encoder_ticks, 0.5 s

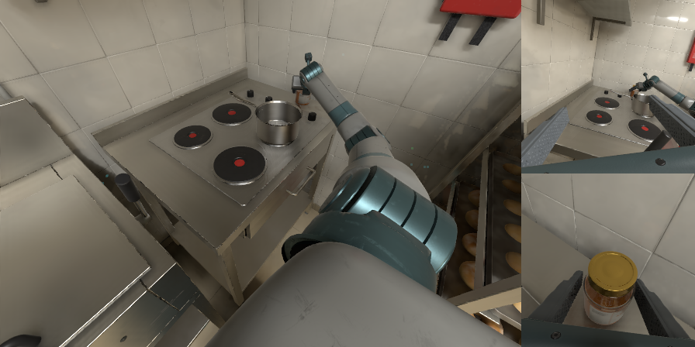R joints 15 64 15 73 24 -64 -143, 547 -959 51, 42 -69 -59, -85 -52 0, 80. L joints 60 40 -40 104 -64 46 -17, 643 46 285, 18 -98 -7, -93 -20 32, 128. Torso joints 653. Camera 105 -65 493, 43 -54 -73, -78 -62 0
2218,2773,2220,2877,2316,1316,423,80,2731,2503,1592,3236,1323,2577,1850,128,653

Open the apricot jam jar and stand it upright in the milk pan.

2222,2779,2219,2883,2321,1305,422,51,2742,2501,1586,3237,1313,2587,1840,113,653
